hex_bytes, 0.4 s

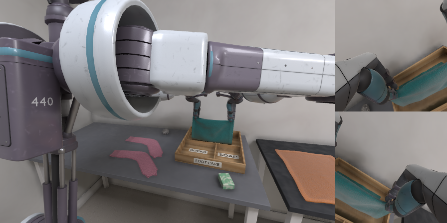R 392 344 937, 3 100 5, 36 -6 93, 0, tips 22 44 154, 30 63 155, 6 63 154. L 185 347 1017, 2 100 6, -35 7 -93, 0, tips 22 -45 154, 32 -65 155, 6 -66 155. Base. Camera 558, -1 29 96, 100 4 0

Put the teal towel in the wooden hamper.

80573CA13800800800FFF8008008008008008008008008008048CBA16800800800FFF800800800800800800800800800800800800
